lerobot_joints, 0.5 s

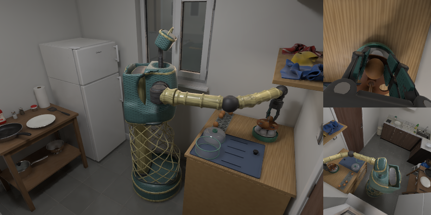R joints 92 16 91 53 92 94 -16, 976 -77 152, -4 0 -100, 79 -61 -3, 43. Torso joints 661. Base. Camera 319 -1563 956, -15 87 -47, 99 17 0
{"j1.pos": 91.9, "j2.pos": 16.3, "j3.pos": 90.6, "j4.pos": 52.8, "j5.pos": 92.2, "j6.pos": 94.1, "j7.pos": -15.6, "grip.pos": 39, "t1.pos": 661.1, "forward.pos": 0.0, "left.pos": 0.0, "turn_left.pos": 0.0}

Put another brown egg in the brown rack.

{"j1.pos": 91.6, "j2.pos": 16.2, "j3.pos": 90.7, "j4.pos": 52.4, "j5.pos": 92.4, "j6.pos": 94.0, "j7.pos": -15.9, "grip.pos": 48, "t1.pos": 661.1, "forward.pos": 0.0, "left.pos": 0.0, "turn_left.pos": 0.0}
